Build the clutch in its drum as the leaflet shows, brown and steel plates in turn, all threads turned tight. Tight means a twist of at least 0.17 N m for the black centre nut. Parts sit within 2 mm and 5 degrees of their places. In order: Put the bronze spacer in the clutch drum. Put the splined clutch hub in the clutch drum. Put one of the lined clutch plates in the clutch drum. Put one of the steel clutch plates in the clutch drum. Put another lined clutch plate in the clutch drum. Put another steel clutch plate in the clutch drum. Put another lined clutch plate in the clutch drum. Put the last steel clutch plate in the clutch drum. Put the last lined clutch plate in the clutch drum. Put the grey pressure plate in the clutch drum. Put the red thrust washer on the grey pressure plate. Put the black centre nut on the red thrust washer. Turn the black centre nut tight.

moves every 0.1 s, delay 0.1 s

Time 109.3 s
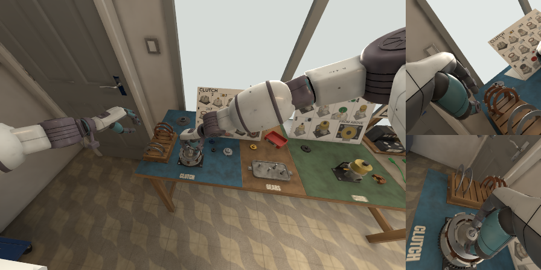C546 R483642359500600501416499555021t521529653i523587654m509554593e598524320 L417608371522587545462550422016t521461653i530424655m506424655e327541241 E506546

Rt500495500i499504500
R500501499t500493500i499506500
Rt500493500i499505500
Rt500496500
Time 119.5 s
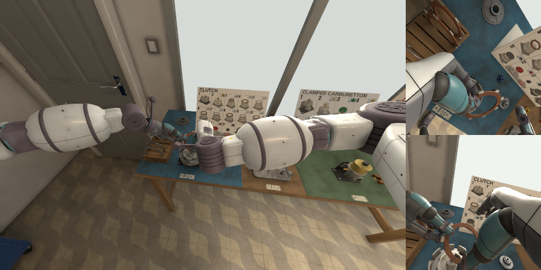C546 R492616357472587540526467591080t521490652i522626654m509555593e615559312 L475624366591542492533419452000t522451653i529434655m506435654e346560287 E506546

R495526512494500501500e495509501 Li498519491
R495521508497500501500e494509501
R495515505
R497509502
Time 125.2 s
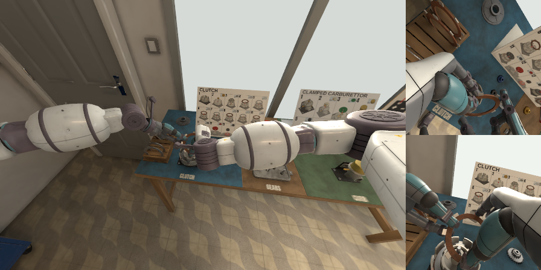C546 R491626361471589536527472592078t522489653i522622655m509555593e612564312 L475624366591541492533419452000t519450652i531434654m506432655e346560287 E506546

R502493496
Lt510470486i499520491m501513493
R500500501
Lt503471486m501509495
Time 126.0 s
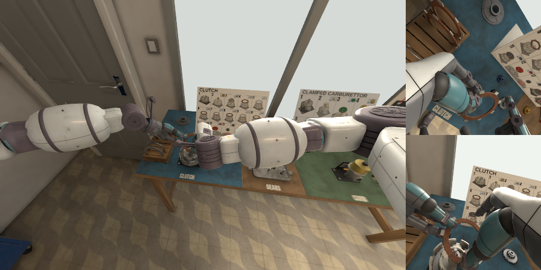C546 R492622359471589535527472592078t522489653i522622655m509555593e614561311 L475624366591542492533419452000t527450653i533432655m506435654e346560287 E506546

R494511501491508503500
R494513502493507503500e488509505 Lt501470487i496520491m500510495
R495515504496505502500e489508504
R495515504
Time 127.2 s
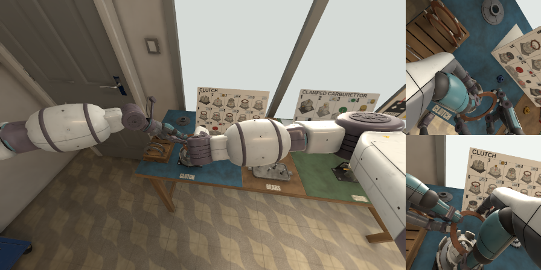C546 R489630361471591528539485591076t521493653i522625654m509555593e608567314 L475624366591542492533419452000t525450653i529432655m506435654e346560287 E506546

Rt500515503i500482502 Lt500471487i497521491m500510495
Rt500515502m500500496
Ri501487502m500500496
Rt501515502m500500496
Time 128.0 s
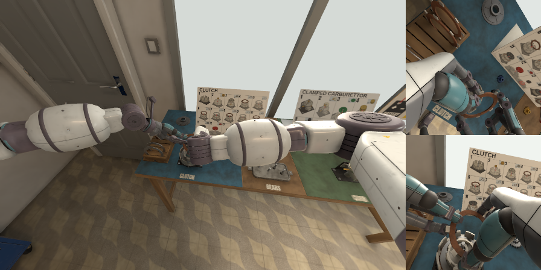C546 R489630361471591528539485591070t521496654i521617655m509554584e608567314 L475624366591542492533419452000t525450653i533433655m504434654e346560287 E506546

Rt500499500i500501500m500500503
Rm500500502
Rt500499500i500500501 Lt499471487i497521491m501510495
Ri500501501
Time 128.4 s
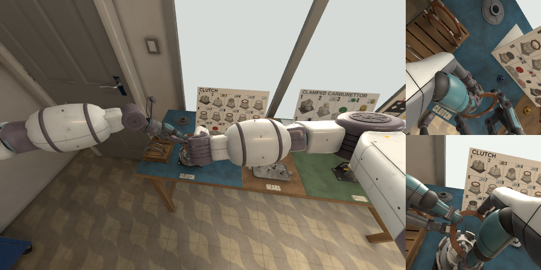C546 R489630361471591528539485591072t521494654i521619655m509554585e608567314 L475624366591542492533419452000t525450653i531432655m506434655e346560287 E506546

Rt500498500i500501500 Lt499471487i499522490
Rt501499500i500501500 Li501524489
hold
Rt500501500 Li497520491
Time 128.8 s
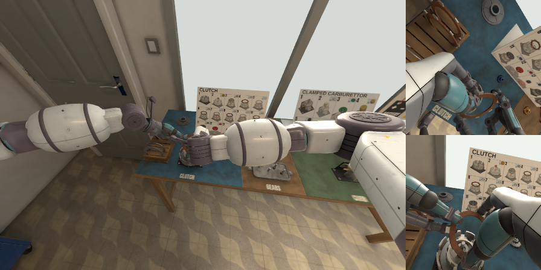C546 R489630361471591528539485591076t521491653i521622655m509554585e608567314 L475624366591542492533419452000t523450653i532433655m506434655e346560287 E506546

hold
R499501500502501499500
R499501500504502498500 Li501522490m501512494
Rt500502501
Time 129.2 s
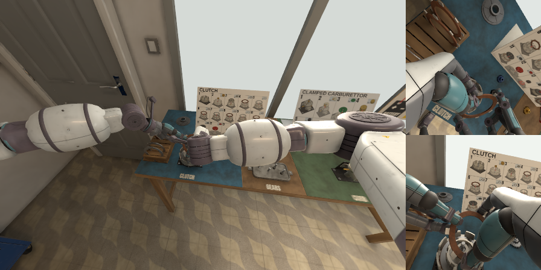C546 R489630361471591529540484590077t521491653i521622655m509554585e607568314 L475624366591542492533419452000t521450653i527433655m506433655e346560287 E506546

Li503524489
R500501500t501503501
Rt501500500i500498500m500500508
Ri500496500 Li499520491
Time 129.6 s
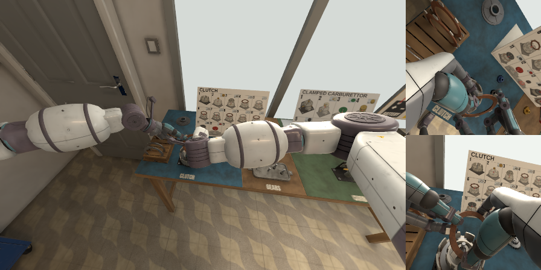C546 R489630361473591532540481589076t520491653i521622655m509554585e606568314 L475624366591542492533419451000t521450653i529434655m506433655e346560287 E506546

Rt501502500i501499500
Rt501508502i501495501m500501498 Li500521490
Rt501514503i501490502m500499496 Li504523489
Rt500514503i500489502m500499496 Li500521490
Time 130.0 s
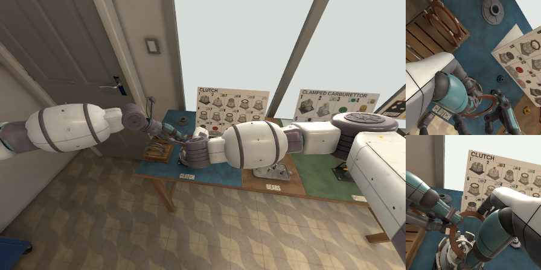C546 R489630361473591532540481589074t521492653i522619655m509554592e606568314 L475624366591542492533419452000t520451653i528434655m506433655e346560287 E506546

Rt500512501i500490501m500500496 Li495513494m501513493
Rt500508501m500500496
Ri500495500m500500496 Lt506469486i494510496m501515493
Rt500504500i500496500m500500496 Lt508470486i498514493m501515492
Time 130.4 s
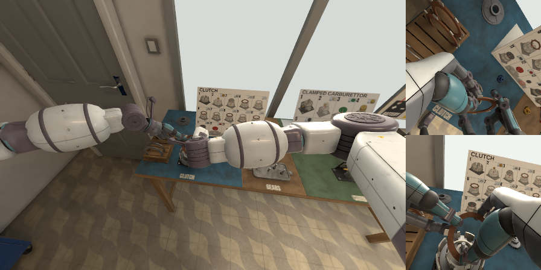C546 R489630361473591532540481589054t521506656i522608657m509554586e606568314 L475624366591542492533419451000t517451653i532436654m506431656e346560287 E506546

Rm500500496 Lt509470487i499516493
R500500500m500500496
Rt500503500i500498500m500501497 Lt509469487i497513494
Rt501500500i501500500m500501499
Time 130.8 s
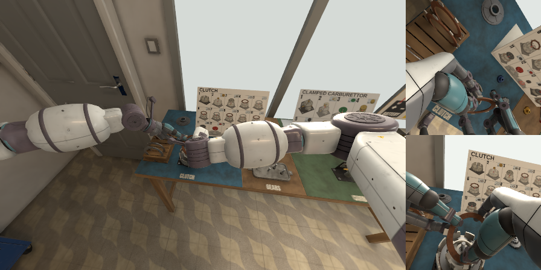C546 R489630361473591532540481589050t521509656i522605657m509554581e606568314 L475624366591542492533419451000t517451653i533437654m506431655e346560287 E506546

Rt501492500i500509500m500500505
Rt500483498i499517499m500500507 Lt511469486i498515493m500516492
Rt500481497i499519497m500500508
Rt500485496m499501508 Lm501514493
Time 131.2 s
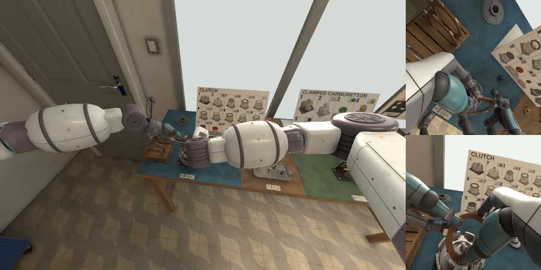C546 R489630361473591532540481589062t521501655i522614657m509554585e606568314 L475624366591542492533419451000t517451653i530436654m505431655e346560287 E506546

Rt500491497m500500506
Rt500494498 Lt512469486i499517492m503512494
Rt500499500m500500501
R502495498t500503501
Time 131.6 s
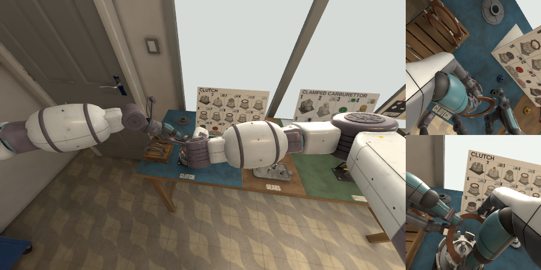C546 R489630361473591532540481589083t521486651i521626654m509554593e606568314 L475624366591542492533419451000t518451653i529435654m505432655e346560287 E506546

R505486495e505491500 Li502520491m501513494
R506480493e507487499
R505481494e506489499
R503487496e504493499 Li503521490
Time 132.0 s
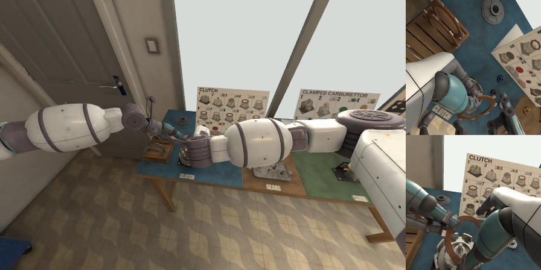C546 R490626359473591532541481589081t521489652i521626654m508554593e608565314 L475624366591542492533419452000t520451653i525434654m506434654e346560287 E506546

R502496498e502497500
Li501520491
Lt504468486i495515494
Lt503468486i492512495
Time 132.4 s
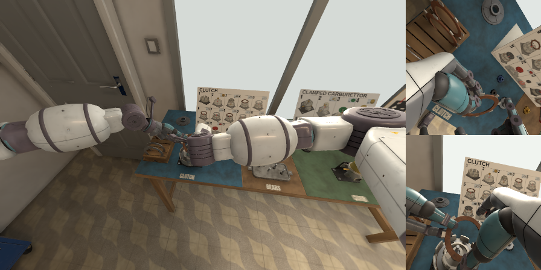C546 R491623358473591532541481589080t521489652i521626654m508554593e609564314 L475624366591542492533419452000t525452653i537436654m506434655e346560287 E506546

R500502500503500501500
R499507500508501503500 Li497520491
R498513500510501503500 Li499523490m500510495
R496515501510501503500
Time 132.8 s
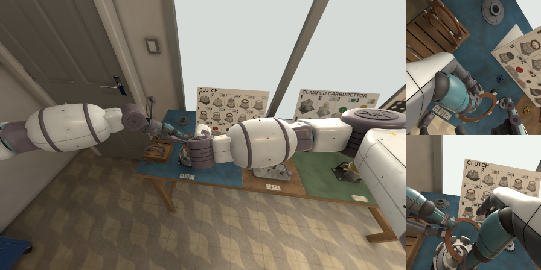C546 R491624358471589536541477588080t521489652i521626654m508554593e609566313 L475624366591542492533419452000t525450653i531432655m506435654e346560287 E506546

R495515504508501503500e494514499 Lt502470487i496521491
R494516506e493510501 Lt502470486i498522490m501508495
R496512507
Li500523489
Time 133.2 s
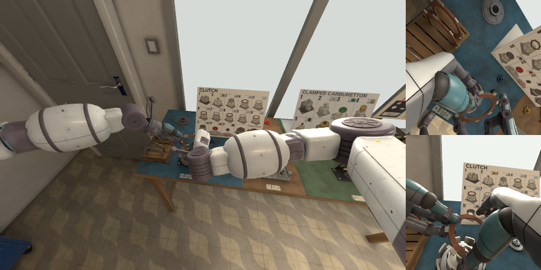C546 R489629360469583546543470585080t521489652i521626654m508554593e607572313 L475624366591542492533419452000t525450653i528432655m505436654e346560287 E506546

R500501501 Lt502471487i503525489
Rt500503501i500498501 Lt500471487i500523490
Rt500506502 Li494517492m501510495
Rt500510502i500493502m500500498 Li498521490
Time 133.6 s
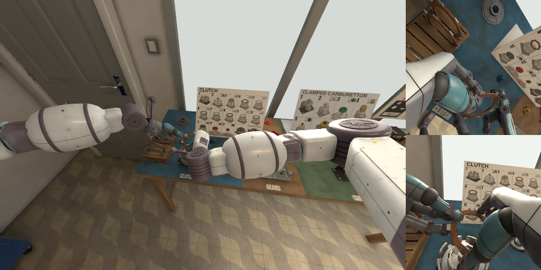C546 R488631361469583546543470585080t521489653i521626654m508554593e606573313 L475624366591542492533419452000t525450653i531433655m506434654e346560287 E506546

Rt501510502m500499496 Li502523489
Rt501509501i501492502 Lt500471487i497520491
Rt501508501i501491502m500500496
Rt501509501i501491502m500500496 Lt500471487i501523490
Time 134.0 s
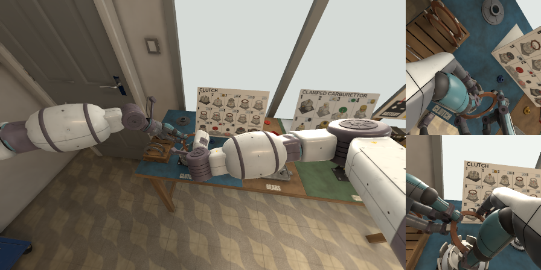C546 R488631361469583546543470585072t521495654i521622655m508554589e606573313 L475624366591542492533419452000t524450653i528433655m506435654e346560287 E506546

Rt500511501i500490502m500500496
Rt501512501i500489502m500500496
Rt501512501i500488502m500500496 Lt499471487i499522490
Rt502512502i501487503m500500497
